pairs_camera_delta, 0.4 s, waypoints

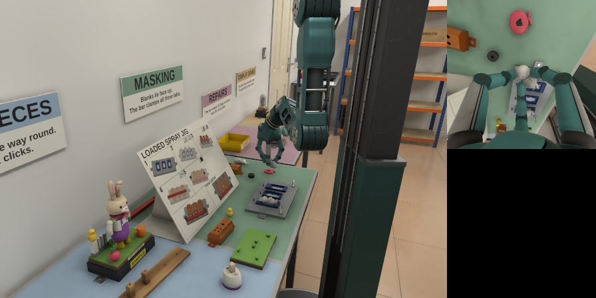R 181 47 1302, 3 93 37, 75 23 -62, 23, tips 0 -18 151, 21 12 152, -14 8 151. Base. Camera 601, 0 -93 -36

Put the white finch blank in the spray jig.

position x=+3 y=+0 z=-1 rotation rx=+0.1 ry=-0.1 rz=+0.2 grip=-15 thumb thumb_x=+1 thumb_y=+3 thumb_z=-2 index index_x=-9 index_y=-7 index_z=-4 middle middle_x=+2 middle_y=+3 middle_z=+0 | base forward=-71 left=-7 turn_left=+11.9
